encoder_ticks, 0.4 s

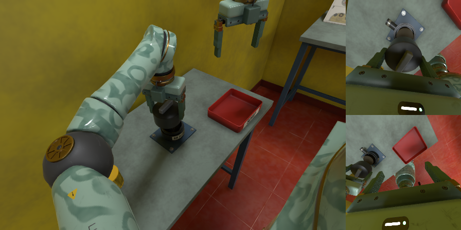R joints 139 58 -107 107 -109 124 -150, 447 -296 284, -1 0 -100, -41 -91 0, 110. L joints 98 -5 -80 67 -139 122 144, 519 -73 145, 1 0 -100, -90 -43 -1, 84. Torso joints 264. Camera 183 178 551, 55 -44 -71, -69 -72 -8
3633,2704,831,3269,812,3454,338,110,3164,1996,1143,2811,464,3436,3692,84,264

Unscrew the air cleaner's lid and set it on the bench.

3634,2703,831,3269,812,3454,338,110,3129,2195,1123,3118,489,3426,3621,74,263
